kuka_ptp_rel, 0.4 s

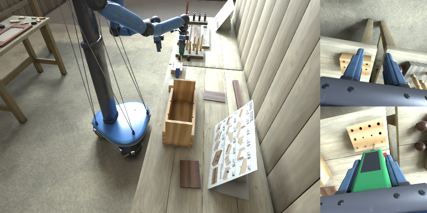R joints -45 46 48 0 -94 45, 508 209 195, -1 0 -100, 0 100 0, 46. L joints 6 -20 130 0 -103 -6, 324 241 160, 12 1 -99, -1 100 1, 40. Torso joints 757. Base. Camera 593 -1278 993, -12 71 -69, 99 17 -1

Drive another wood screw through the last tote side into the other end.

R: PTP_REL {A1 -0.05, A2 -0.27, A3 1.25, A4 -0.02, A5 -0.95, A6 0.06}
R: GRIP(36.5)
L: PTP_REL {A1 -0.02, A2 -0.09, A3 0.09, A4 -0.01, A5 0.03, A6 0.01}
